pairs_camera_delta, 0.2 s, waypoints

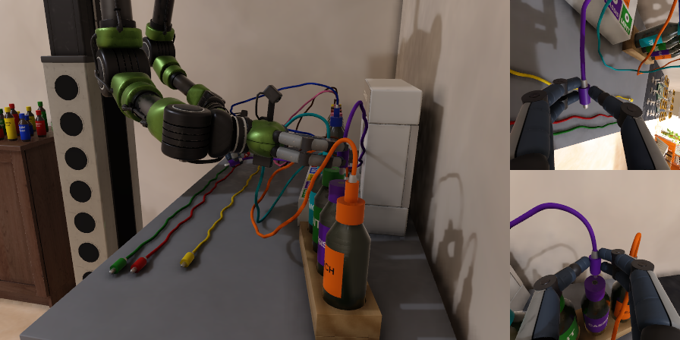R 126 -28 603, 93 20 -32, -36 20 -91, 11, tips 0 -15 145, 12 13 146, -12 14 147. L -55 -38 1069, 38 84 -37, -3 -39 -92, 10, tips 0 -1 144, 12 -28 146, -12 -29 147. Base. Camera 396, 0 -96 -29

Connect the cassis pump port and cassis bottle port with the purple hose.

R: position x=+0 y=+0 z=+0 rotation rx=+0.1 ry=+0.0 rz=+0.0 grip=-11 thumb thumb_x=+0 thumb_y=+7 thumb_z=-2 index index_x=+0 index_y=-5 index_z=-2 middle middle_x=+0 middle_y=-6 middle_z=-2 | L: position x=+0 y=+0 z=+0 grip=-10 thumb thumb_x=+0 thumb_y=-11 thumb_z=-6 index index_x=+0 index_y=+12 index_z=-3 middle middle_x=+0 middle_y=+12 middle_z=-3 | base forward=+0 left=+0 turn_left=+0.0
